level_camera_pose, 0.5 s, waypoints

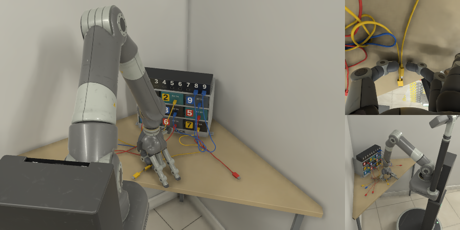R -91 946 954, -4 100 -4, 67 0 -75, 14, tips 0 -20 158, 30 125 157, 0 18 160, -30 125 157. Base. Camera 955, 0 59 81, 100 1 0
R477736488496600496567500425014t500500500i500500500m500500500r500500500 B500500500

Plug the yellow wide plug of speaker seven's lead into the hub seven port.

R477736488496600496567500425004t500506500m500493500
